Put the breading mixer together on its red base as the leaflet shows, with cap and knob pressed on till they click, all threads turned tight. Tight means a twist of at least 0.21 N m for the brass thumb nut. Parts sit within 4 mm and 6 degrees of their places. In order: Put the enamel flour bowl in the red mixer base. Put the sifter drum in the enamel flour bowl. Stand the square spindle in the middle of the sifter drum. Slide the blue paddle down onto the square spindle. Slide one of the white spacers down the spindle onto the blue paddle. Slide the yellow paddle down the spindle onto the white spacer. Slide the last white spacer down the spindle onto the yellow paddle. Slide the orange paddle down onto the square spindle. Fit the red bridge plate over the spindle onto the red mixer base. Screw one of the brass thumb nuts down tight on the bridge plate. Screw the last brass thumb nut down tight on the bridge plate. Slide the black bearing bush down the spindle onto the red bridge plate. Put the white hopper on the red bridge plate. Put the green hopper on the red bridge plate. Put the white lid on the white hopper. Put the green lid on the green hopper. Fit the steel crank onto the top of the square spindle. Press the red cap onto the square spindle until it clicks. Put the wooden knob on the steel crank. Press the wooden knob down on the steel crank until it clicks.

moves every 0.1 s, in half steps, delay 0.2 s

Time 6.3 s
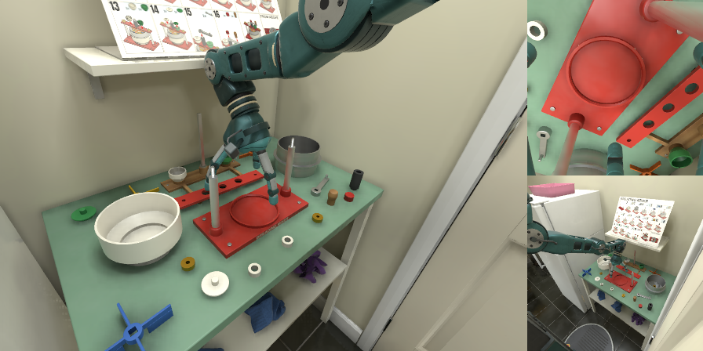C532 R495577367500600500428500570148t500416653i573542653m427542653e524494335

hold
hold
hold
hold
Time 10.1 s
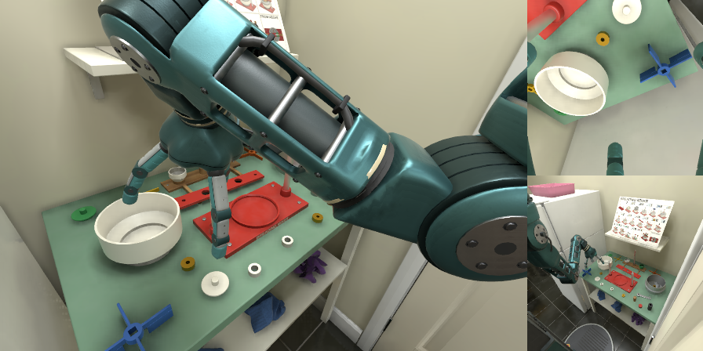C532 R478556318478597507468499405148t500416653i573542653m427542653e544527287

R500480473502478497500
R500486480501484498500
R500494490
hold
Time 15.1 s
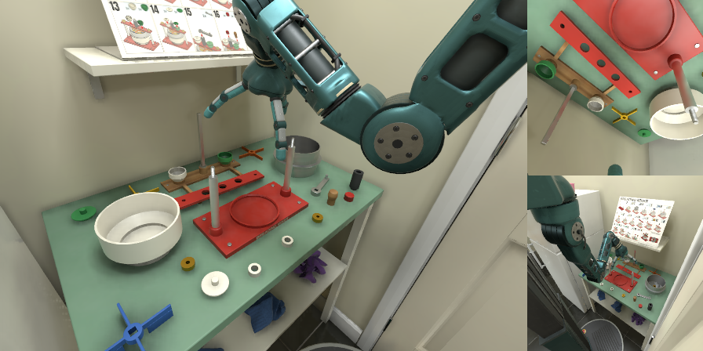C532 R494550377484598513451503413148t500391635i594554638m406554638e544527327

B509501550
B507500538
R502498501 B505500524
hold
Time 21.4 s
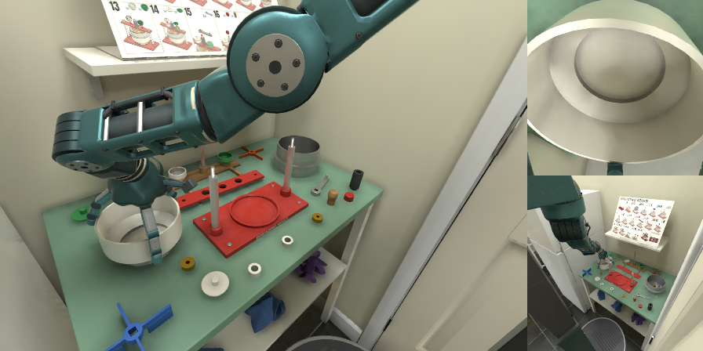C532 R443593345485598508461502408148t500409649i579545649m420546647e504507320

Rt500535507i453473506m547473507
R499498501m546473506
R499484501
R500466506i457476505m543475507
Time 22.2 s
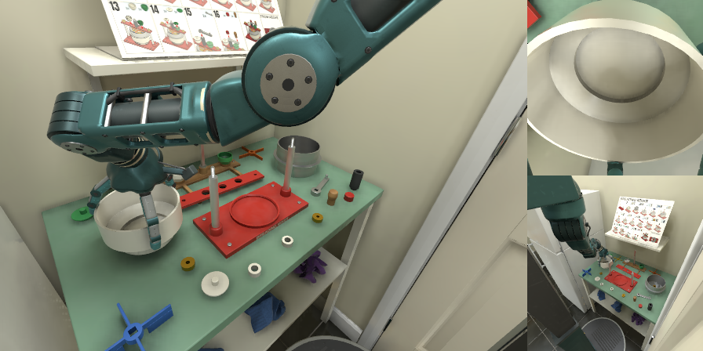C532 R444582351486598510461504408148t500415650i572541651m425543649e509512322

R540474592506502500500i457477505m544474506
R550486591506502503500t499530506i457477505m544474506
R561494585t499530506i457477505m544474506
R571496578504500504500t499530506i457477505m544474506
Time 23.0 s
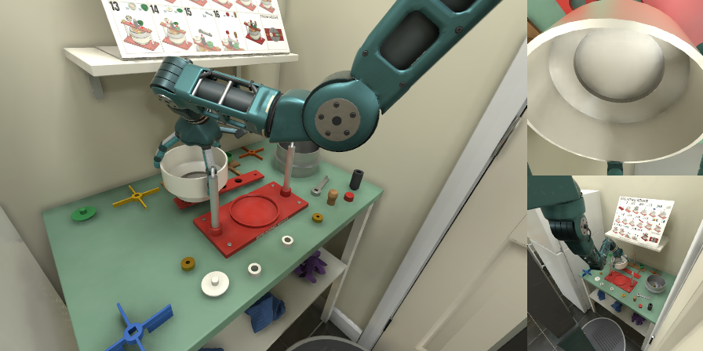C532 R468578381483598514460506408148t500415649i571541651m425543649e532524331

R599516478496500499500t499530506i457478505m544473506
R592516471494498497500t499530506i457478505m544473506
R581516471494498497500t499530506i457479504m544473506
R565512475496500499500t499530507i457479505m544473506
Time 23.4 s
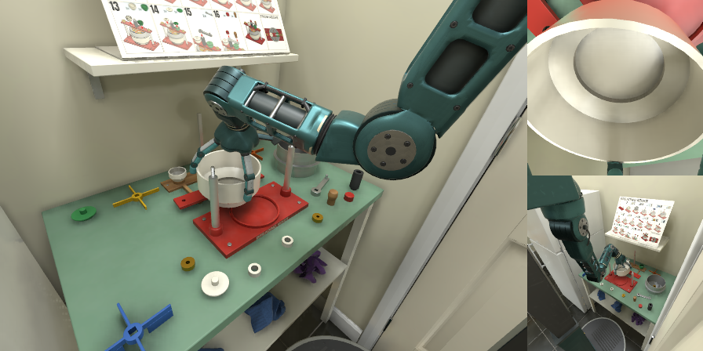C532 R489582378483598511461504408148t500415649i571541651m425543649e550530325

R550508482497500497500t499530507i457479505m544472506
R534506486t499530506i457479505m544472506
R518502493499500499500t499531506i458479505m544472506
Rt499530507i458480505m544472506
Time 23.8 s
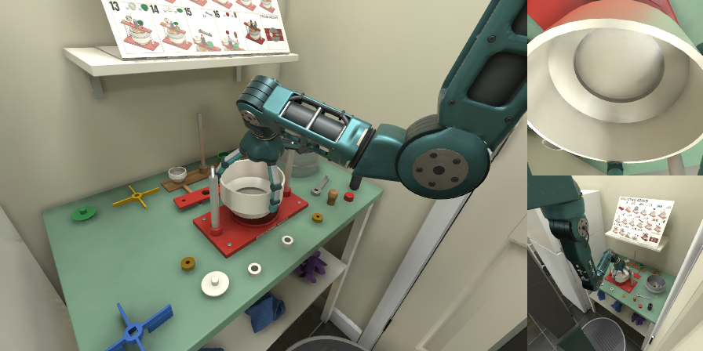C532 R500584374485598508462502408148t500415649i571541651m425543649e559532320

Rt499530507i457480505m544472506
Rt498530506i458480505m544472506
R500500500t498531506i458480505m544472506
R500504500t498531506i458480505m544472506
R500508500t498530507i458480505m544471506
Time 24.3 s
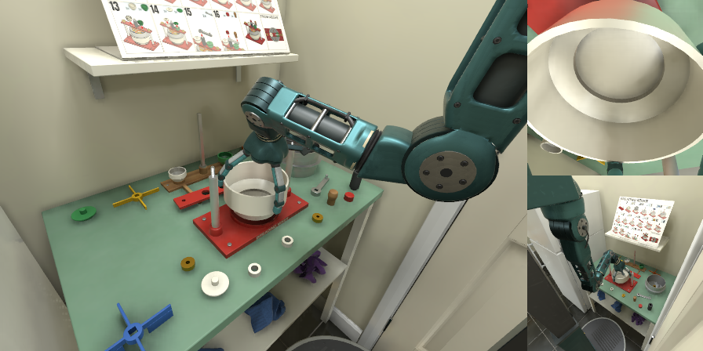C532 R501584374485599508461502408148t500415649i571541651m425543649e560532320

R500510500499500501500t498530507i458481505m544471506
R501510499t498530506i458481505m544471506
R501510499t498531506i459481505m544471506
R501510499499500499500t498531506i459481505m544471506
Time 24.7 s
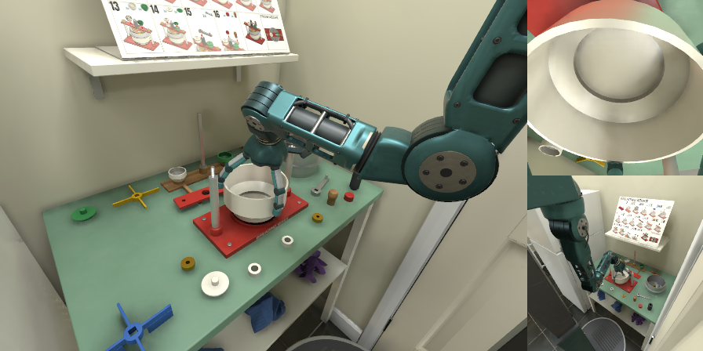C532 R501587374484598507461501408148t500415649i571541651m425543649e560532320

R500510500t498530507i459481505m544471506
R500508500500500500500t498530506i459481505m544471506
Rt498530506i459482505m544471506
Rt498531506i459482505m544471506
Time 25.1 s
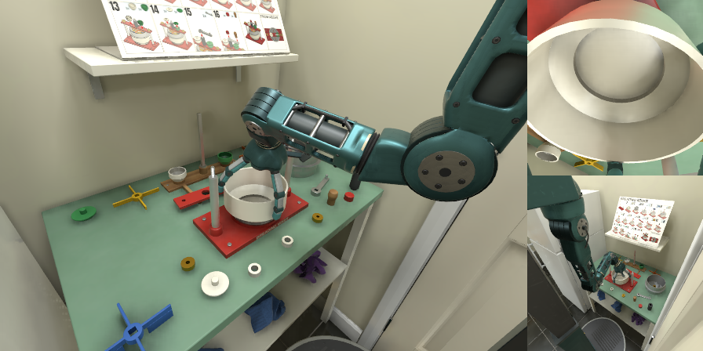C532 R500589374485599507461500408148t500415649i571541651m425543649e560532320

Rt498530506i460482505m545471506
Rt498530506i460482505m545471506
R500502500t499520506i474488506m529481508
Rt500504501i494497502m507496503
R500500500t500499500i501500500m500500501
Rm500500501
Rt500499501i501500501m500500501
Rt500499501i501500501m500500501
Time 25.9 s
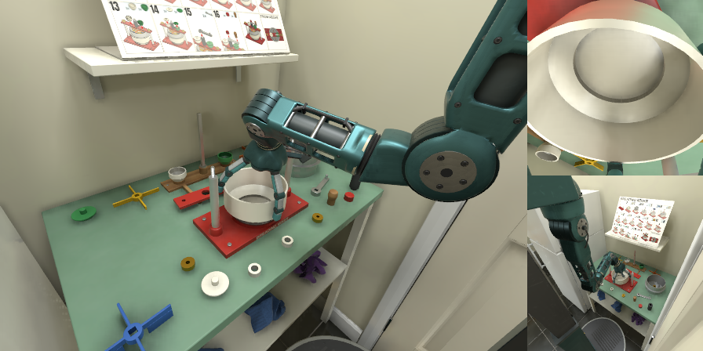C532 R501589374484599507461500408148t500412648i574543650m421546648e560532320

R500490500t500497499i504502499m498501499
R499468501t500493496i507504496m495503497
R499446501t500489493i512507491m492505494
R499436501t500493495i508505493m495503495
R503438503t500497499i504502497m498501498
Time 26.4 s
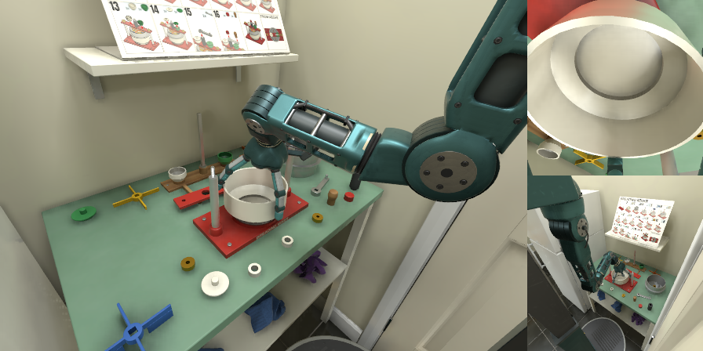C532 R500585374485599507462501408148t500406646i580546648m418548646e559532320

R508448514t500501501
R518462533500500497500t500501501i499500501
R533476563501502496500
R544488585501504496500
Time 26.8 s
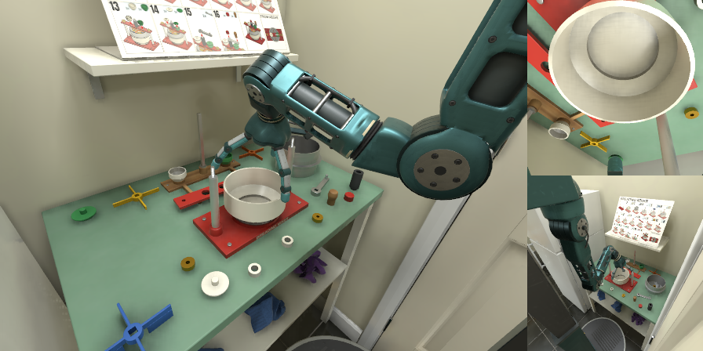C532 R502572377485599507462501408148t500401643i586550643m414550643e558532322

R551500598501504496500
R553506602504502496500
R554510601504502496500
R551512601504504496500
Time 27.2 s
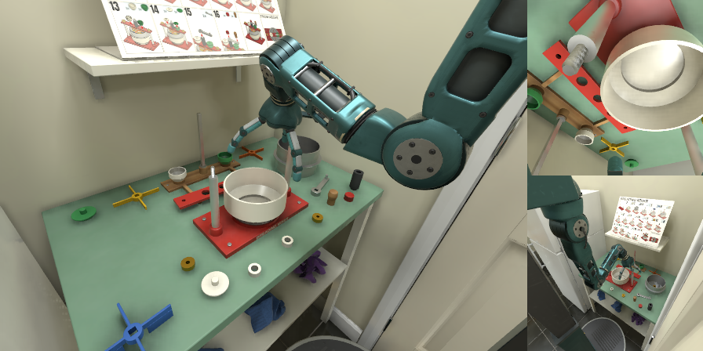C532 R511571393488599508460502408148t500401643i586550644m414550643e555531328

R551516601504504496500
R549518601504504496500
R549520601
R544518597503502497500
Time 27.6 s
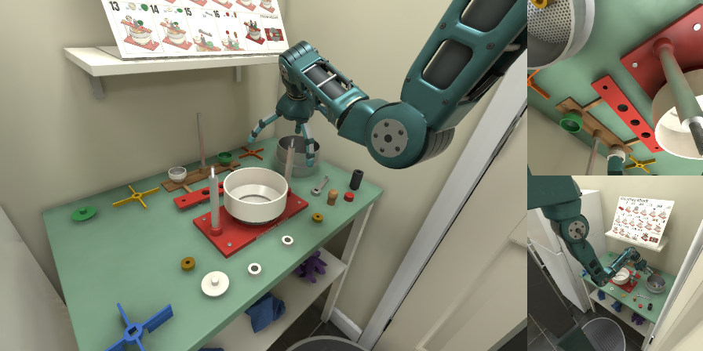C532 R522574415490599510458505409148t500401643i586550644m414550643e553528338

R539516585503502497500
R530514571503502497500
R524510553503502497500
R514506534
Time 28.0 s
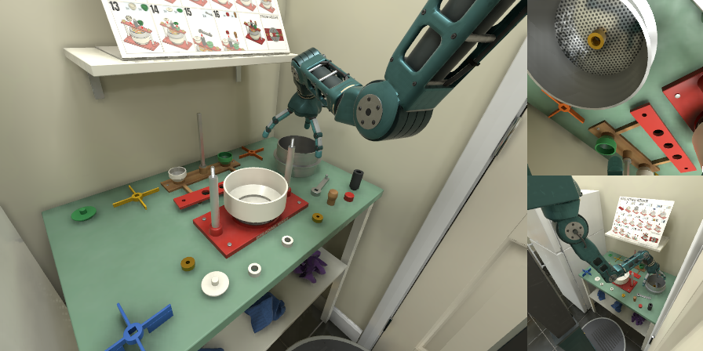C532 R531577434492599511457506410148t500401643i586550644m414550643e551524351

R506504517
hold
hold
R500516497
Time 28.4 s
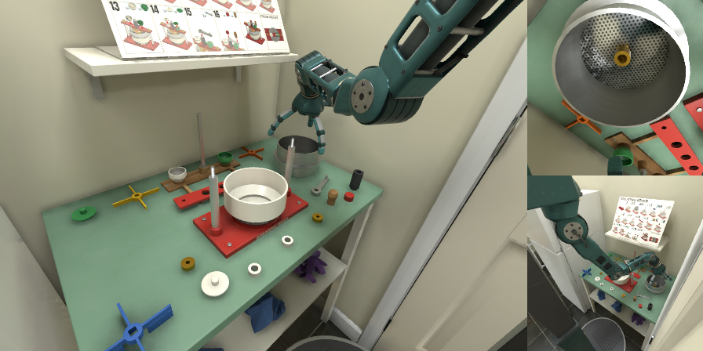C532 R534579440493599512456508410148t500401643i586550644m414550643e551522355

R500532497
R500538497501502501500
R500536500
R500532500
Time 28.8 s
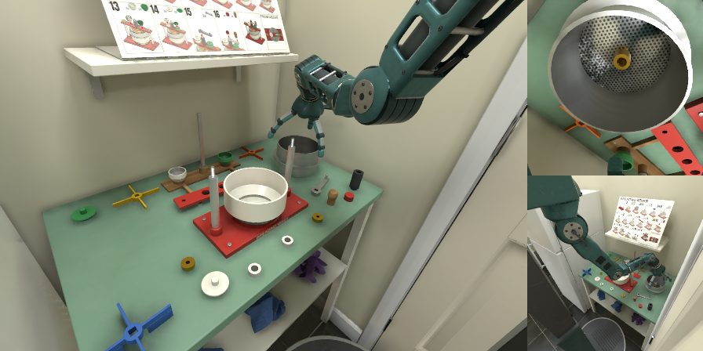C532 R534584440493599512456508411148t500401643i586550644m414550643e551522355

R500524500
R500512500
hold
hold
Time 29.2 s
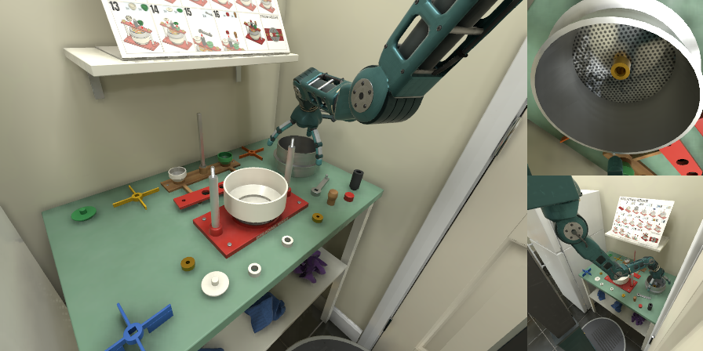C532 R534589440493599512455508411148t500401643i586550644m414550643e551522355

R500500500
Rt500503502i496498503m504498503
Rt500505503i494496504m506497504
Rt500505503i494497504m505497504
Rt500504503i495497504m505497504
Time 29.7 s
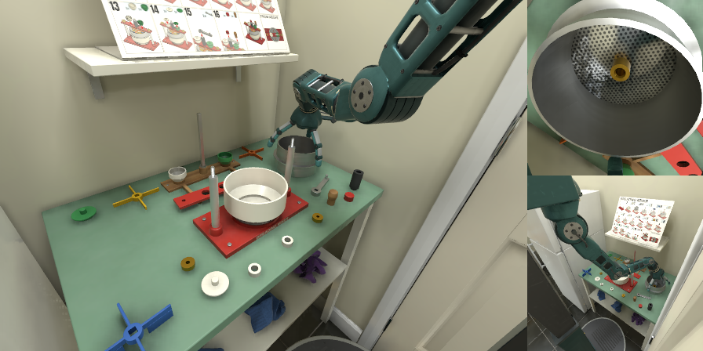C532 R534589440493599513455508411148t500404645i583548646m417548646e551522355

Ri496498503m504498503
Rt500503502i496497503m505497503
Rt500504502i495497503m505497503
Rt500504503i495497503m505497503
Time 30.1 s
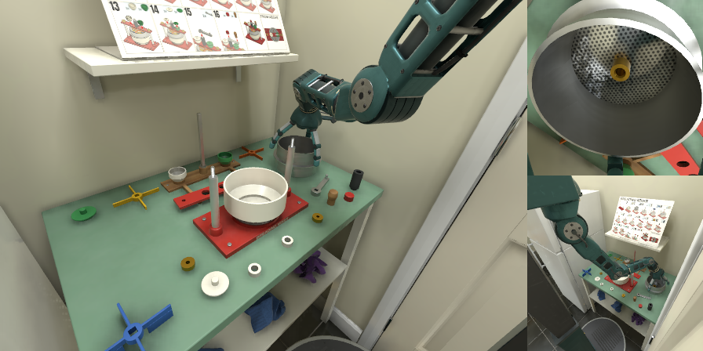C532 R534589440493599513455508411148t500408648i577545650m422545650e551522355

Rt500504502i495497502m504498502
Rt500504502i496498501m504498501
Rt500504502i495497500m504498500
Rt500504501i496498500m505497500
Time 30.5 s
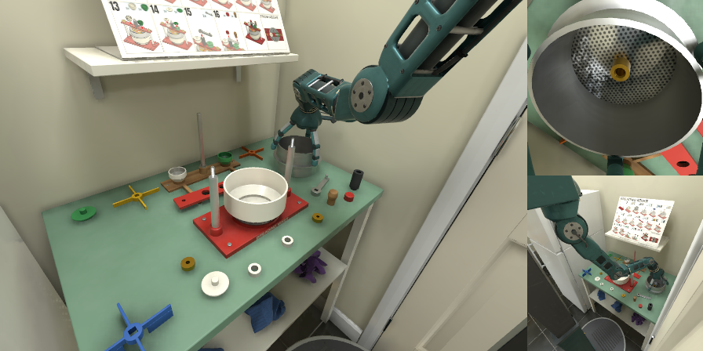C532 R534589440493599513455508411148t500413651i571541653m428542652e551522355

Rt500505501i496498500m500500501
Rt500505500i501500500m499501500
Rt500505500
Rt500511503i483490504m518490504
Rt500524505i464479503m537479504
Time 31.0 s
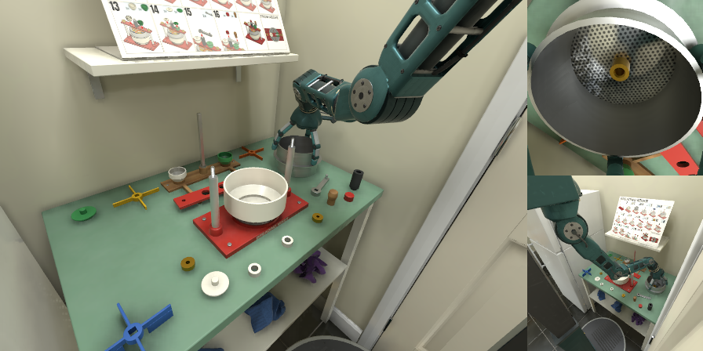C532 R534589440493599512455508411144t500421652i569540652m429541652e551522355

Rt500536504i450471498m551471499
R500496500m549472499
R499482499
R499460496
R496436487501498501500
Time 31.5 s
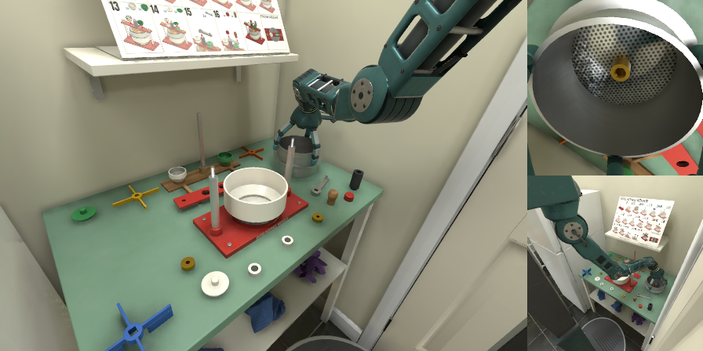C532 R534588440493599512455508411138t500423653i567539653m433539653e551522355

R496420476504496501500
R493408465504494501500
R492400457504494501500
R488398456506494503500
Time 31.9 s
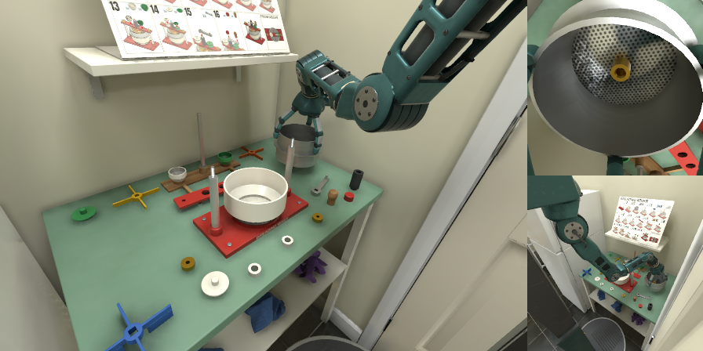C532 R533572436492599515457510410138t500423653i567539653m433539653e552525349

R488400453506496503500
R483400449504496501500
R481404446501496501500
R475412438501496501500
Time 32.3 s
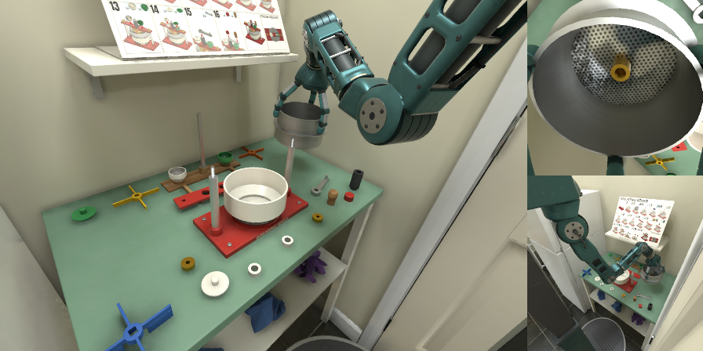C532 R530551426490598519460513409138t500423653i567539653m433539653e552527345

R470422429
R460438419500498503500
R453450412500498503500
R449464408500498503500
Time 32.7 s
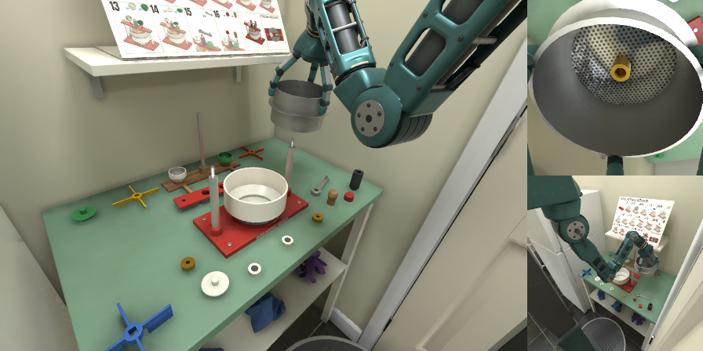C532 R524535412488597520462514409138t500423653i567539653m433539653e549527343

R444474406500500503500
R444492406
R444512409499502501500
R450542420496504499500
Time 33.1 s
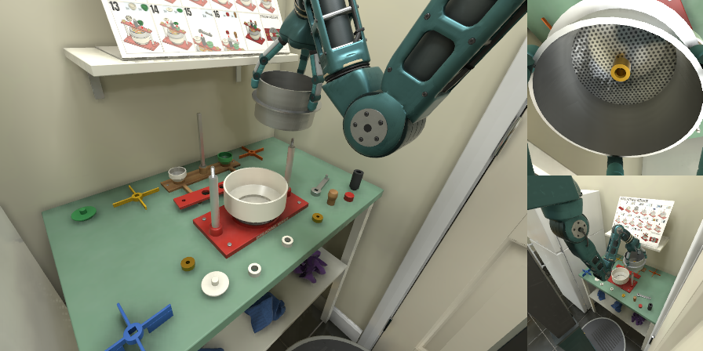C532 R513530392486597521462514409138t500423653i567539653m433539653e545528335

R457566433493504499500
R468584453492506497500
R475592469490506496500
R483586480492506494500
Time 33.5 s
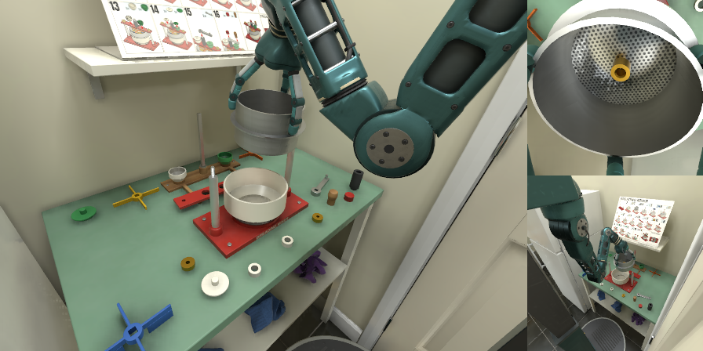C532 R503545377489598517458511410138t500423653i567539653m433539653e548530327

R485572484493504496500
R490552487494504497500
R493536490
R497518494
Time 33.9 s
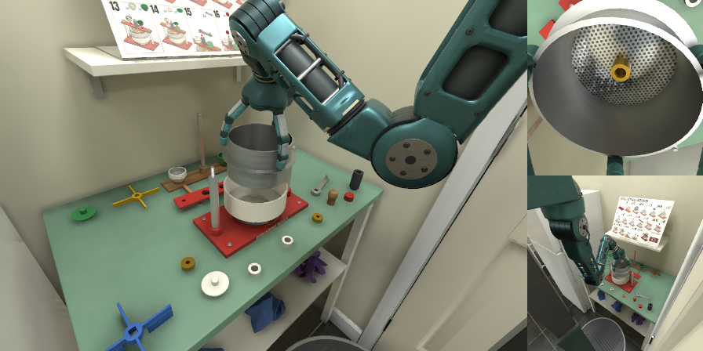C532 R501559374493599513456509411138t500423653i567539653m433539653e551531324

R499506499500500500500i450472498m549473499
R500498500
hold
hold
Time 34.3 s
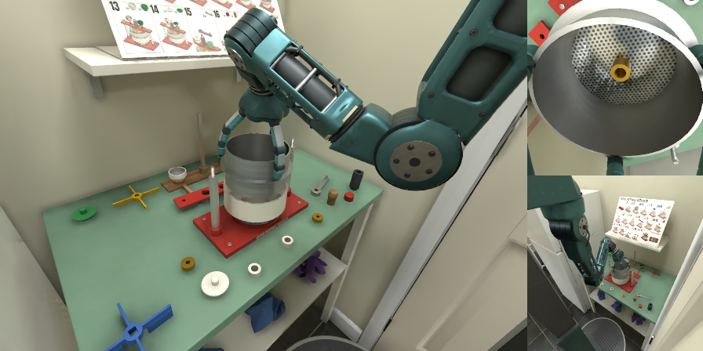C532 R500561374493599513455508411138t500423653i567539653m433539653e551531324

Rt500534503m549473499
R500500500m549473499
R500506500m549473499
R500510500499500499500m550473499
R501510501m550473499
R501510501m550473499
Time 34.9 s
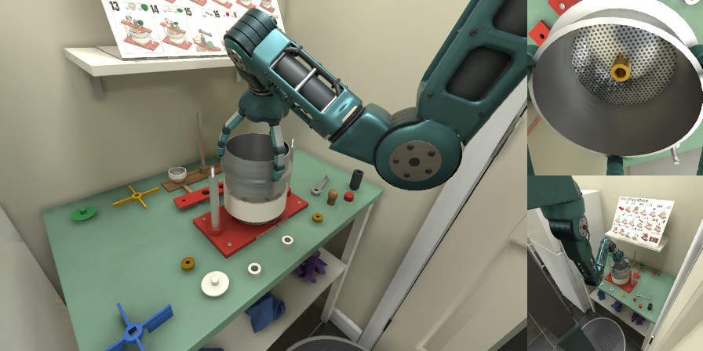C532 R500562374493599513455508411138t500423653i567539653m433539653e551531324

R501510499m550473499
R501510499m550473499
R500510500m550473499
R500510500m550473499
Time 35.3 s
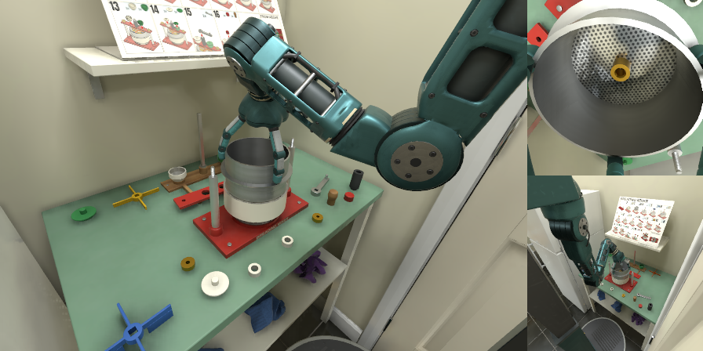C532 R500565374494599512455508411138t500423653i567539653m433539653e552531323

R500510500m550473499
R500510500m550473499
R500510500m550473499
R500510500m550473499
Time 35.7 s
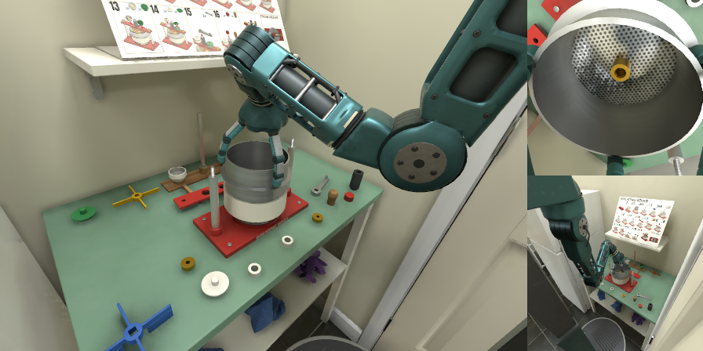C532 R500567374494599512456508411138t500423653i567539653m433539653e553531323

R501510499m550473499
R501510499m550473499
R500510500m550473499
R500510500m550473499
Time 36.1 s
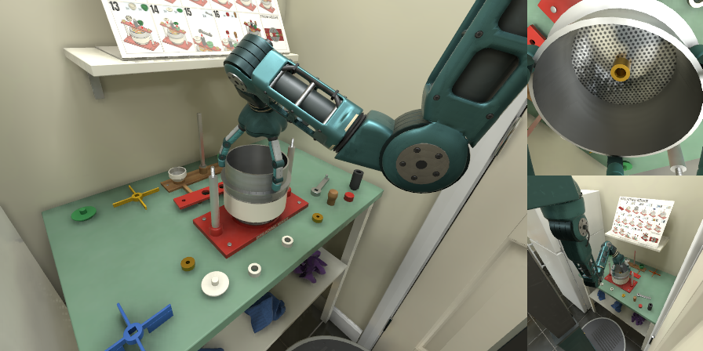C532 R500570374494599512455508411138t500423653i567539653m433539653e553531323

R500510500m550473499
R501510499m550473499
R501510499m550473499
R501510499m550473499
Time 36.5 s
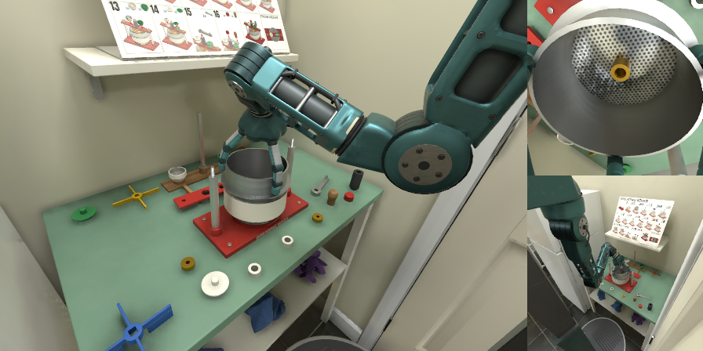C532 R500572374494599512455508411138t500423653i567539653m433539653e554531322

R500510500m550473499
R500510500m550473499
R500508500m550473499
Rm550473499
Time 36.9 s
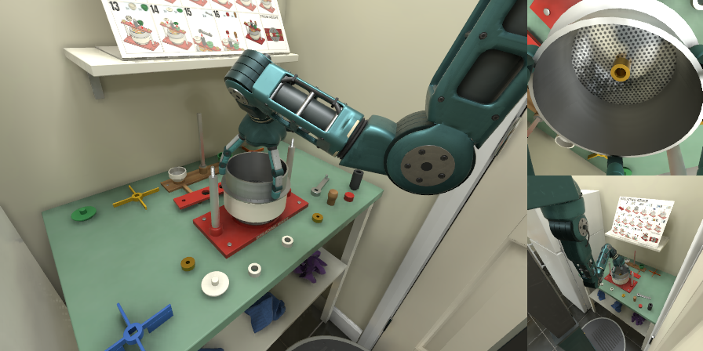C532 R500575374494599512456508411138t500423653i567539653m433539653e554531322

Rm550473499
Rm550473499
Rm550473499
R500502500t500522503i467481502m533482503
R500500500t500505501i492496502m508496502
Rt500499500i501500500m499500500
Rt500499500i501501500m499501500
Rt500499501i501501501m499501501
Rt500499501i501501501m499501501
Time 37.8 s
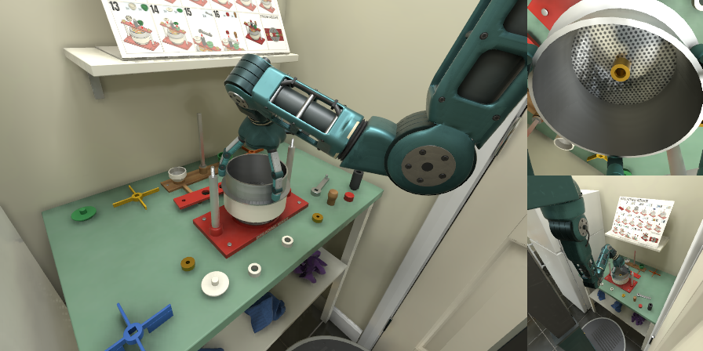C532 R500575374494599512456508411145t500419653i570540652m430540652e554531322

R500492500t500495499i505503499m496502499
R501474499t500494498m496503499
R500456500
R500446500t500498499
R500450500
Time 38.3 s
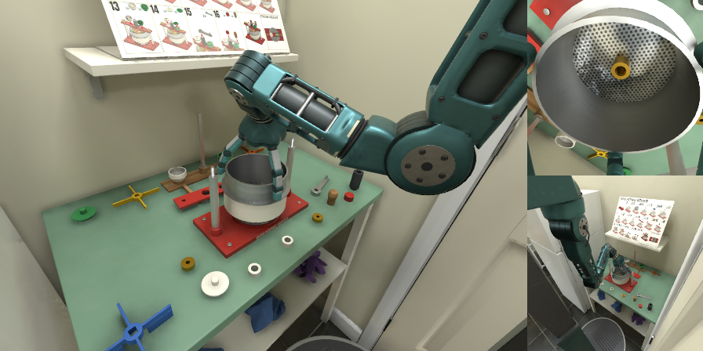C532 R500570374493599512455508411148t500413651i574543652m425543651e554531323

R500472500
R500492500
R500500500
hold
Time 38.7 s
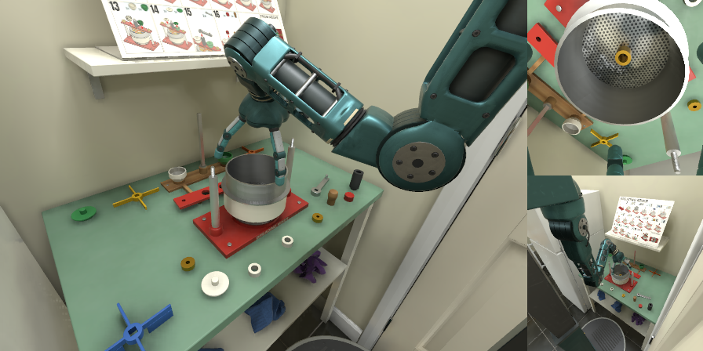C532 R500564374494599512455508411148t500413651i575543652m424544651e552531323

R499496501501500501500t500507501i496498501m506496501
R494486506506504509500t500513501i491495501m511494501
R490472510513506516500t500514501i490494501m511494501
R486460514520508523500t500510500i490494500m510494500
R481454518522510528500t500506500i491495500m510494500
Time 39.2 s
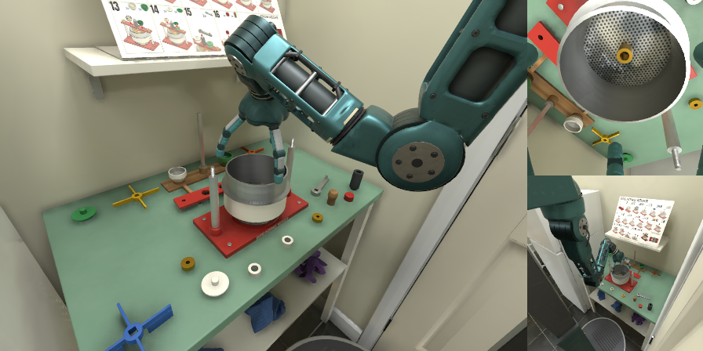C532 R499562374490598515454509412139t500423652i568539653m433539653e553531323

R476458521524510530500t500504500i491495500m510495500
R473466527524510530500t500504500i490494500m510494500
R467476532522508531500t500506500i490494500m510494500
R461484538524508533500t500507500i490494500m510494500
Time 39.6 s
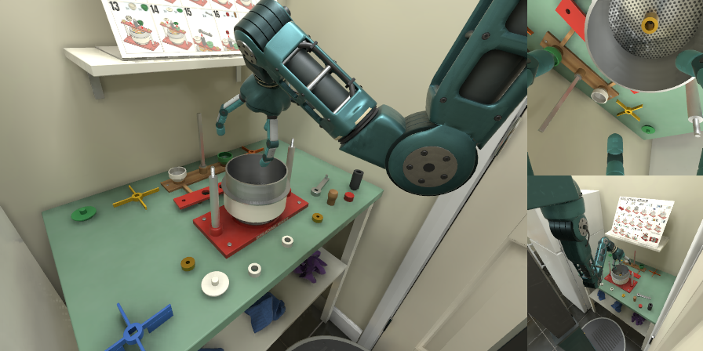C532 R495553379473591532446513417115t500432653i557533653m445532653e555531321

R459492543524508533500t500508500i490494500m510494500
R456498546522508534500t500509500i490494500m510494500
R453500549522508534500t500509500i490494500m510494500
R451502550521508533500t500509500i490494500m511494500
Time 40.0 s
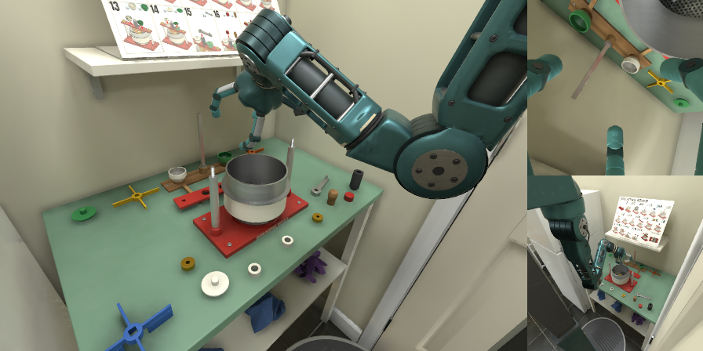C532 R486549388456576548438512423090t500441652i544526653m457525653e557531321

R449502550521506533500t500509500i489494500m511494500
R447502555522506534500t500512500i489494500m511494500
R446502556522506534500t500512500i490494500m505497500
R447502555521504533500t500512500i495497500m505497500
